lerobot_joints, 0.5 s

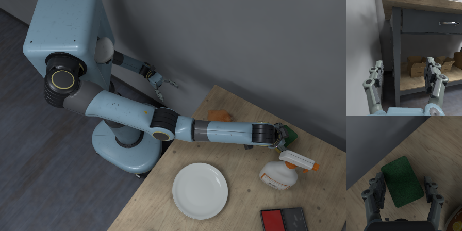R joints 63 12 39 25 -70 -25, 775 -321 923, 54 22 -81, 26 -96 -8, 82. L joints -17 -1 69 121 -62 39, 318 59 679, 66 -75 6, -75 -66 -1, 86. Torso joints 424. Camera 443 -689 1903, -8 44 -89, 100 0 -9
{"right_j1.pos": 63.1, "right_j2.pos": 12.3, "right_j3.pos": 38.7, "right_j4.pos": 25.1, "right_j5.pos": -69.5, "right_j6.pos": -25.3, "right_grip.pos": 79, "left_j1.pos": -17.0, "left_j2.pos": -1.2, "left_j3.pos": 69.5, "left_j4.pos": 121.3, "left_j5.pos": -62.2, "left_j6.pos": 39.4, "left_grip.pos": 83, "t1.pos": 423.6}

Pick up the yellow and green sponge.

{"right_j1.pos": 63.2, "right_j2.pos": 12.4, "right_j3.pos": 38.2, "right_j4.pos": 25.3, "right_j5.pos": -69.3, "right_j6.pos": -25.5, "right_grip.pos": 40, "left_j1.pos": -17.0, "left_j2.pos": -1.2, "left_j3.pos": 69.5, "left_j4.pos": 121.2, "left_j5.pos": -62.2, "left_j6.pos": 39.4, "left_grip.pos": 83, "t1.pos": 423.6}
